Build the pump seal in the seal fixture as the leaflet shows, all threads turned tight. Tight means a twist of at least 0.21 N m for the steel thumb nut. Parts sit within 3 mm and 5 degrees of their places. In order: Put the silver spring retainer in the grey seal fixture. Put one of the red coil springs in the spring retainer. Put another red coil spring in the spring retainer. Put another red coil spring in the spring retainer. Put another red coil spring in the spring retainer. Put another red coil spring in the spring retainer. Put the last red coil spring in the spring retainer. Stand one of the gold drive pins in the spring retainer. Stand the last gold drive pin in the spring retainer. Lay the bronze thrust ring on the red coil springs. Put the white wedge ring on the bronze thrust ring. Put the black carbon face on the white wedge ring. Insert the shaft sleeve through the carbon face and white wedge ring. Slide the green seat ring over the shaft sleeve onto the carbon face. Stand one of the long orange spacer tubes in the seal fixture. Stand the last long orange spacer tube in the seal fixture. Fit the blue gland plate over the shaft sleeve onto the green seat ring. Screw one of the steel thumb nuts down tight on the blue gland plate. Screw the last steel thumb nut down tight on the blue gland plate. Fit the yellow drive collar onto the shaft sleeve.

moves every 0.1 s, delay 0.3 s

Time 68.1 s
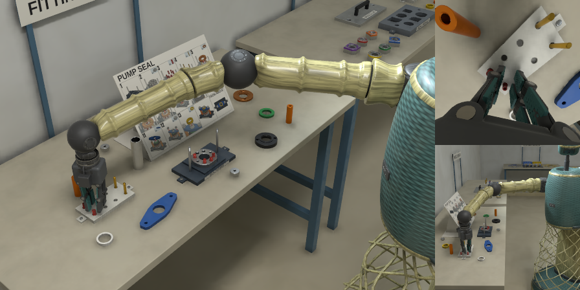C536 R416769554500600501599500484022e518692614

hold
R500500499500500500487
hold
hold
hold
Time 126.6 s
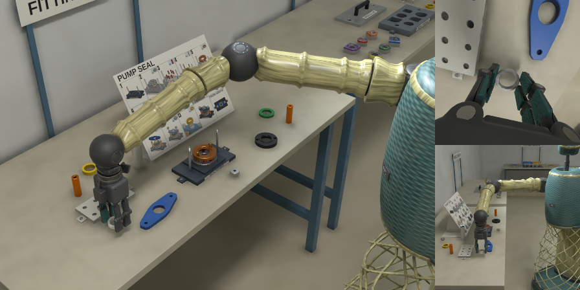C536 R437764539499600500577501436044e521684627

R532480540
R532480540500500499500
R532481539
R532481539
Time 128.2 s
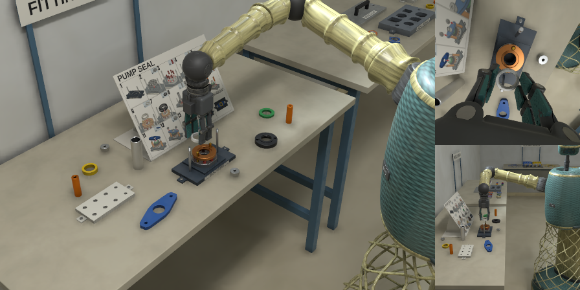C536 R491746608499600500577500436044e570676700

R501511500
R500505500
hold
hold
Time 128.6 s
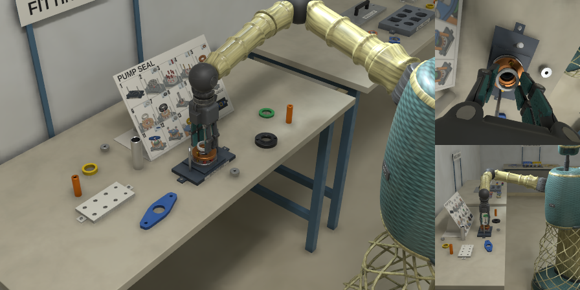C536 R493756611500600500577500436044e571680701

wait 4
R500500499
R500502499
R500503499500499500500
R500504499
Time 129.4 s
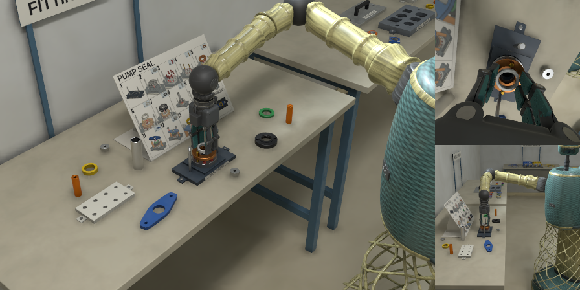C536 R493757611500600500577500436044e571680701

R500504500
R500504500
R500503499
R500501499
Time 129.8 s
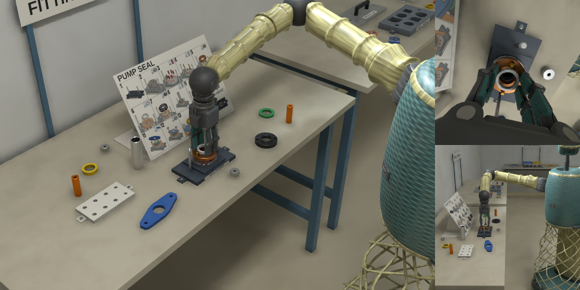C536 R493759611500600500577500437044e571681701

hold
hold
R500500499500500500510
R500500499500500500507
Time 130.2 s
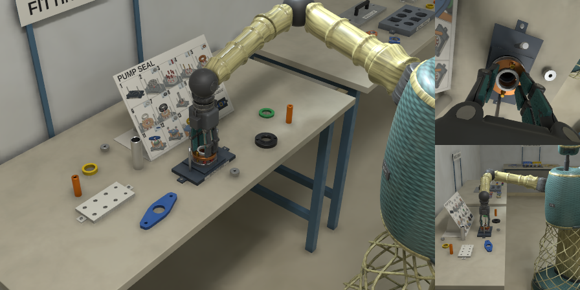C536 R493760611500600500577500437044e571681701

hold
hold
hold
hold
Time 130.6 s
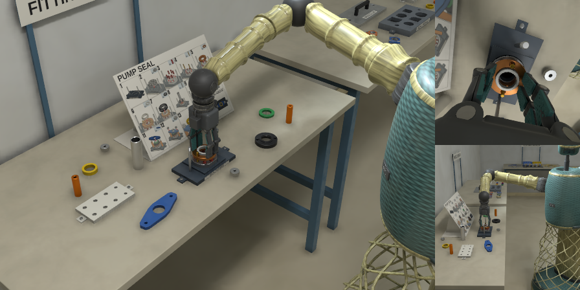C536 R493760611500600500577500437051e570681701

R500493500
R501485500
R504474502500502500500
R509467504500504500500
R517468510500507500500
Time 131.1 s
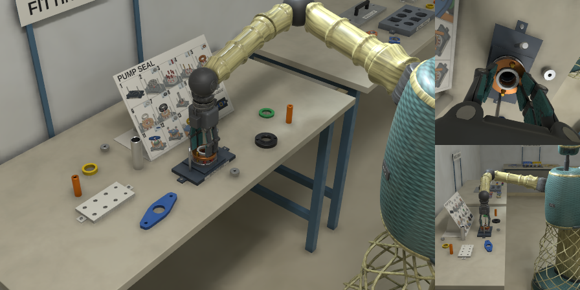C536 R493757611500600500577500437051e571680701

R526474515500510500500
R535483521500514500500e535504521
R541493524500516499500e541509524
R543502526500517499500e544513524
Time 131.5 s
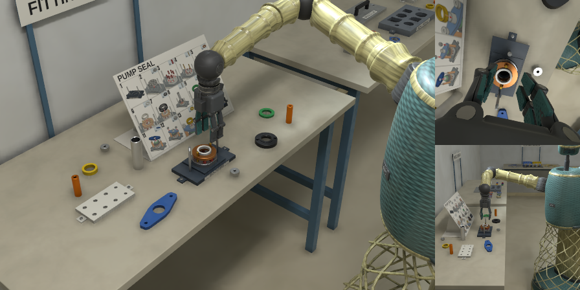C536 R498745615499600499572500431051e576676704

R544508527501518499500e546516523
R544513526501518499500
R543516525500517499500
R541520525500516499500
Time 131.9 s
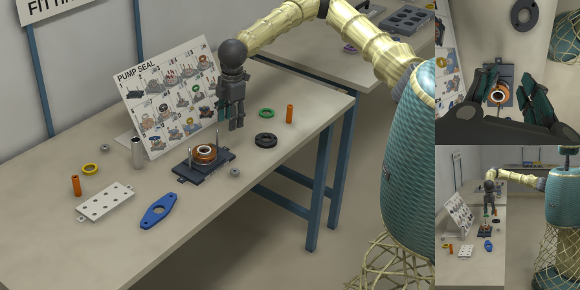C536 R518744627499600500550500413051e599682717

R539525523500516499500
R533529519500514499500
R526530515500510499500
R517529509501506499500
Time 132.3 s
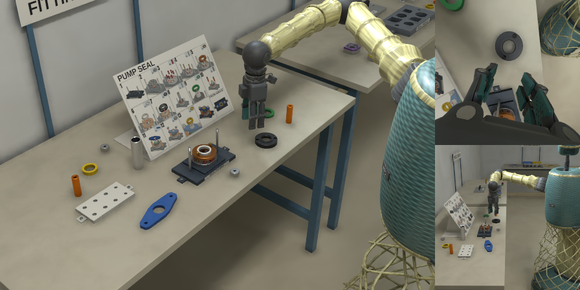C536 R537753638499600500526500403051e621691724

R509525505501503500500
R503518502500502500500
R501511500
hold
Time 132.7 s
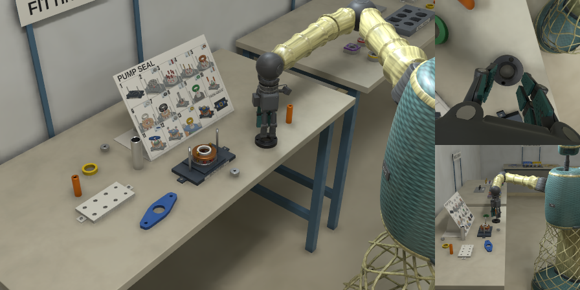C536 R544764643500600500516500401051e630697726

R500501499
hold
hold
R500499500500500500539
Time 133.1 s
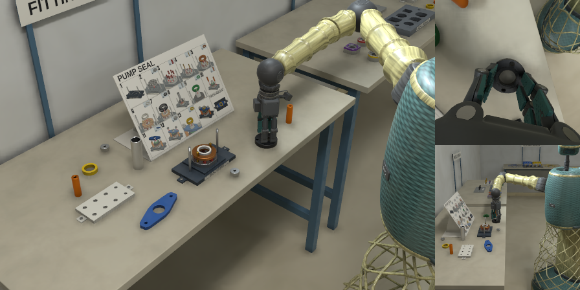C536 R545768643500600500515500401051e631698726

hold
hold
hold
hold
hold
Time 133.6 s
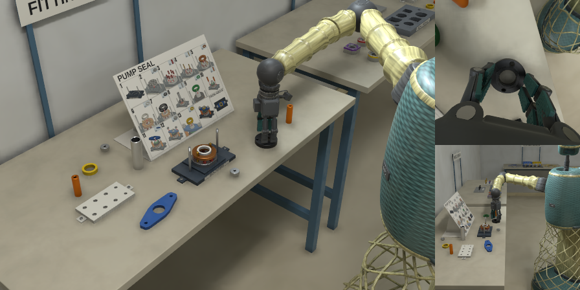C536 R545768644500600500515500401071e631698726

R500504499
R500509499
R500512499
R500512499
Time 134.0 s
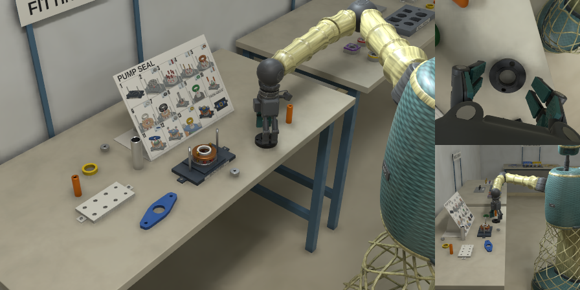C536 R545768644500600500515500401090e631698726

R500509499
R500505499501500501500
R500502499
hold
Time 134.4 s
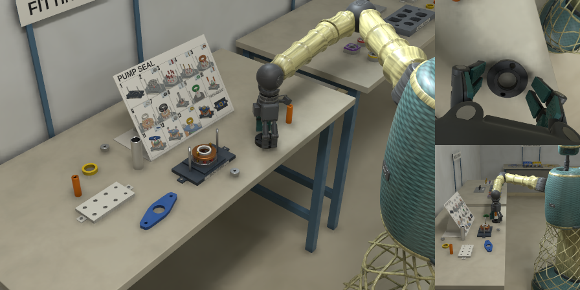C536 R545773643500600500515500401090e630698726

hold
R500499500500500500480
hold
hold
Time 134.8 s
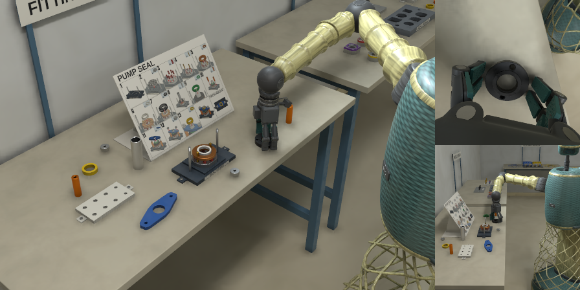C536 R545775643499600500515501401090e630698726

hold
hold
hold
R500493499500500500490
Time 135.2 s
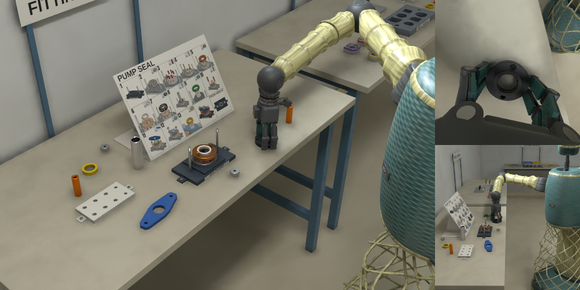C536 R545774643499600500515500401077e630698726

R499485499500499500500
R497473497500498500500
R494462495500497500500
R485456490500494500500
R477458485500491499500
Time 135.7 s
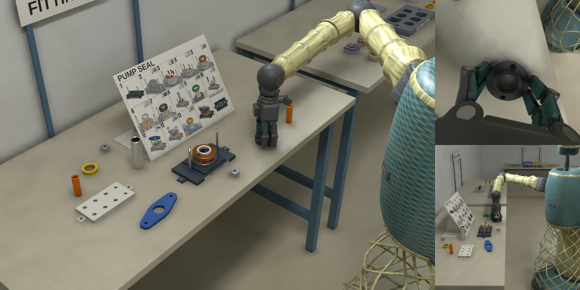C536 R545771643499600500515500401077e631698726

R468465480500488499500e458479491
R463472477500485500500
R459480474500483500500
R456486473500483501500
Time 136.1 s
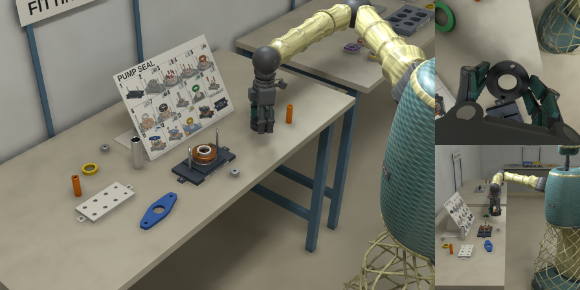C536 R537752638499600500526500404077e618690724

R455490472500483501500
R456493472500482501500e452487477
R456497473500482501500
R458502474500483501500
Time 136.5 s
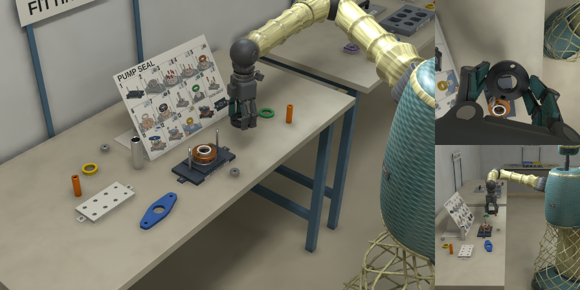C536 R521744629500600500547500412077e601682718

R464509478500486501500
R472517483500489501500
R483523490500493501500
R492524496500497501500
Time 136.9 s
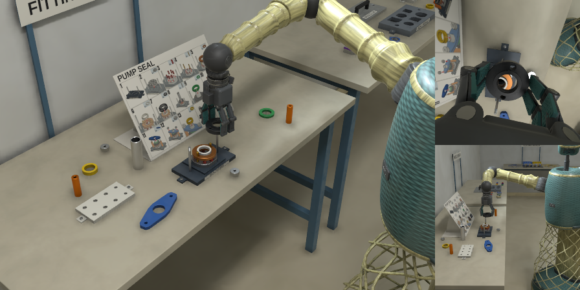C536 R499744615500600500571500430077e577676704

R498519499500499501500
R501512500
R501505500
hold
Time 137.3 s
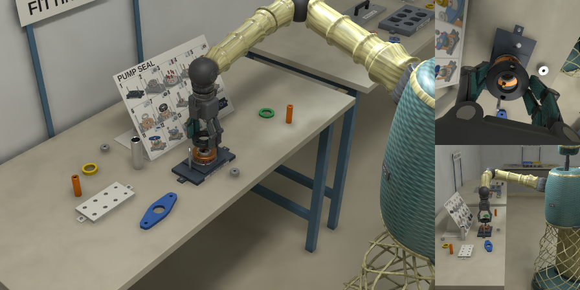C536 R493752611500600500577500436077e571677701

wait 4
R500500500
R500502500
R500503500
R500504500
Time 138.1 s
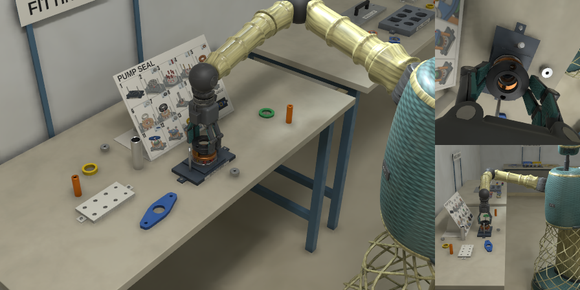C536 R493755611499600500577501436077e571679701

R501505499
R501505499
R500504499
R500504500
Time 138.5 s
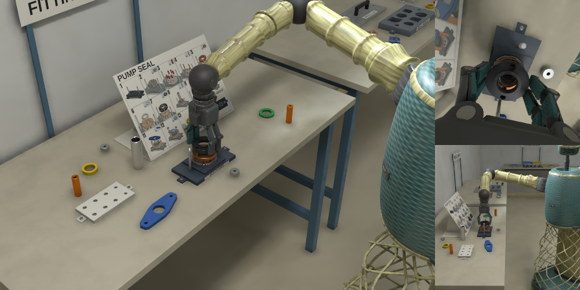C536 R493757612499600500577501436077e571679701

R501505500e500506501
R501505500
R500504499
R500501499
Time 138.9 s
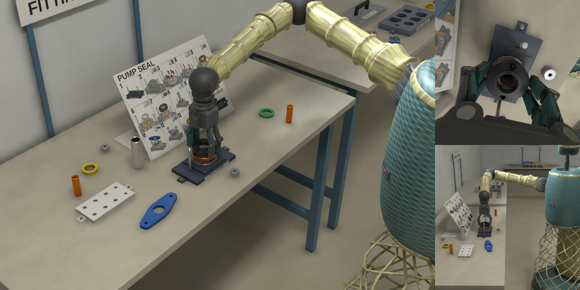C536 R493759611499600500577501436077e571681701

hold
hold
R500501500500500500510
R500501499500500500507
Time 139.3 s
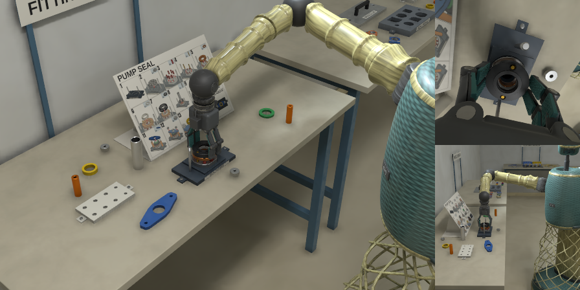C536 R493760611499600500577501436077e571681701

hold
hold
hold
hold
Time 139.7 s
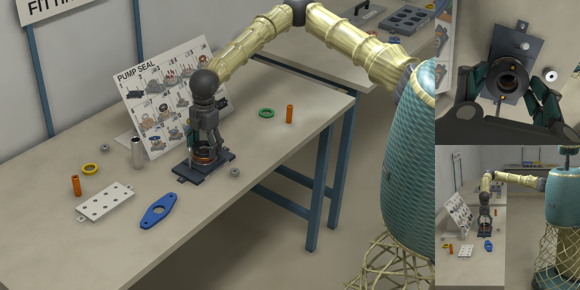C536 R493761611499600500577501436084e571681701

R500493500
R500485500
R496475499
R490469498
R477470498
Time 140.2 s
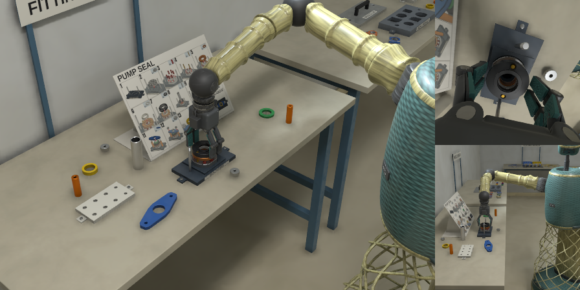C536 R493759612499600500577501436084e571681701

R463476497
R453484496e474496478
R449490496
R448495497500500500500
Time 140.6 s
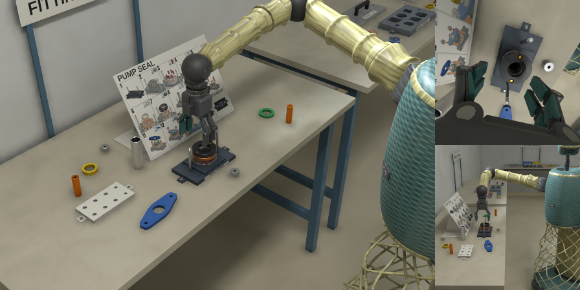C536 R485747611499600500577501436084e569676699

R448498496
R449500496
R454501497
R463501498
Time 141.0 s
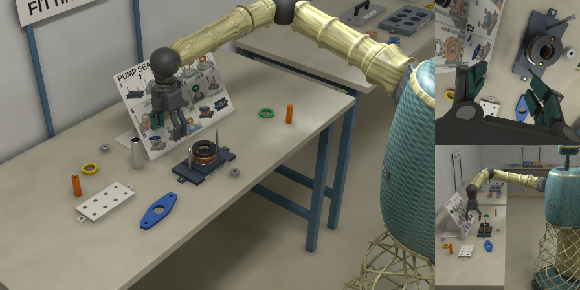C536 R460742609500600499577499436084e553674684

R471501498
R481501498
R489502499
R495501500
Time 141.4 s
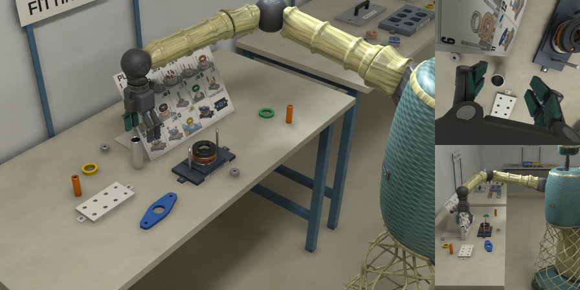C536 R443743608500600499577499436084e544675672

hold
hold
hold
hold
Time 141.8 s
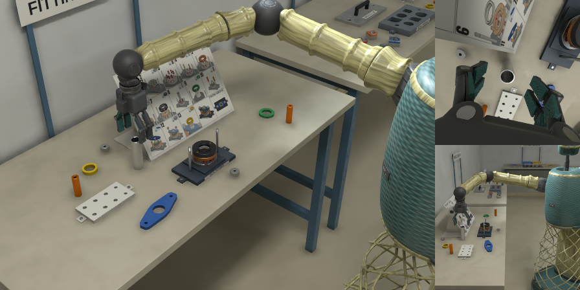C536 R439743608500600500577500436084e542675670

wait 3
R500504500500500500463
R500508500
R500514500
R500516499500500499500e498511500
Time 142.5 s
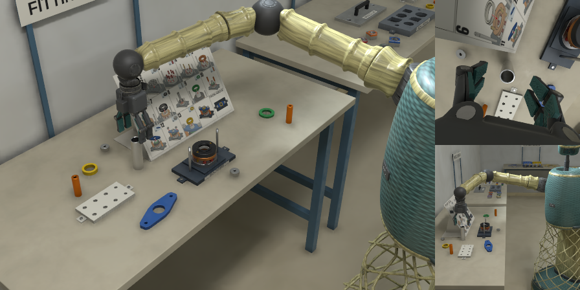C536 R439743608499600500577500436084e542676670

R500515499
R500512500
R500507500
R501503499
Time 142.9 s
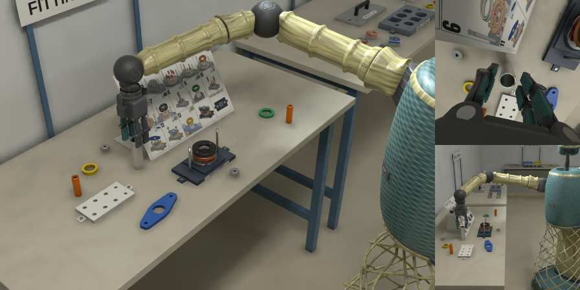C536 R439749608500600500577500436047e541678670

R501501499
hold
R500500500
hold
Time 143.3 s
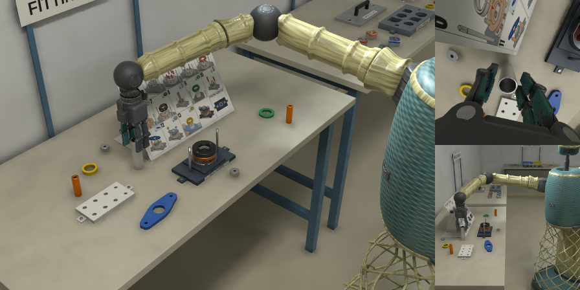C536 R439753608500600500577499436047e541680670

R500500499500500500479
hold
hold
hold
R500499500
